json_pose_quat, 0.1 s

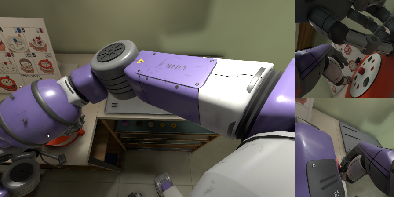R 390 116 67, 1 -2 -100, 48 -88 2, 18, tips 15 30 124, 23 63 125, 6 63 125, -10 43 56. L 491 203 77, 73 13 -67, -66 38 -65, 30, tips 14 -24 124, 24 -70 126, 6 -69 126, -10 -40 66. Base. Head -29 60. Camera 129 -33 534, 44 -25 -86, -49 -87 0
{"right": {"position": [0.390, 0.116, 0.067], "rotation": [0.008, 0.969, 0.247, 0.003], "gripper": 0.018, "thumb": [0.015, 0.030, 0.124], "index": [0.023, 0.063, 0.125], "middle": [0.006, 0.063, 0.125], "ring": [-0.010, 0.043, 0.056]}, "left": {"position": [0.491, 0.203, 0.077], "rotation": [0.366, -0.527, 0.746, -0.175], "gripper": 0.030, "thumb": [0.014, -0.024, 0.124], "index": [0.024, -0.070, 0.126], "middle": [0.006, -0.069, 0.126], "ring": [-0.010, -0.040, 0.066]}, "base": [0.000, 0.000, 0.000], "head": [-0.510, 1.041]}

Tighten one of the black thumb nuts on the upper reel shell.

{"right": {"position": [0.390, 0.115, 0.067], "rotation": [0.008, 0.896, 0.443, 0.001], "gripper": 0.021, "thumb": [0.015, 0.028, 0.124], "index": [0.023, 0.065, 0.125], "middle": [0.006, 0.065, 0.125], "ring": [-0.010, 0.043, 0.055]}, "left": {"position": [0.490, 0.203, 0.070], "rotation": [0.363, -0.529, 0.748, -0.173], "gripper": 0.046, "thumb": [0.019, -0.008, 0.126], "middle": [0.006, -0.070, 0.126]}, "head": [-0.511, 1.040]}
